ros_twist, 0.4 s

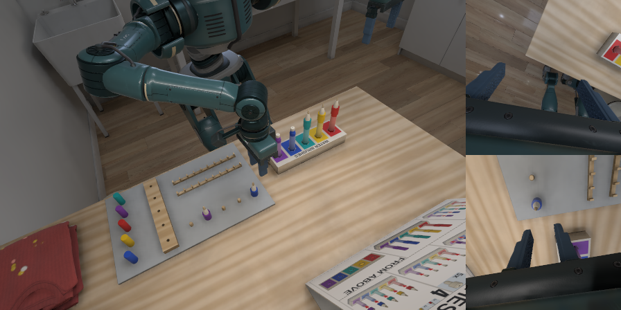R 500 -241 112, -1 0 -100, -98 17 1, 33. L 463 278 244, 0 0 -100, 0 -100 0, 110. Base. Camera 829 -492 640, -57 32 -75, 62 77 -14

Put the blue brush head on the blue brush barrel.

right_twist: {linear: {x: 0.002, y: -0.055, z: -0.058}, angular: {x: 0.01, y: 0.01, z: 0.72}}
right_gripper: {position: 0.033}
left_twist: {linear: {x: 0.000, y: 0.000, z: 0.000}, angular: {x: 0.00, y: 0.00, z: 0.00}}
left_gripper: {position: 0.110}
cmd_vel: {linear: {x: 0.000, y: 0.000}, angular: {z: 0.000}}
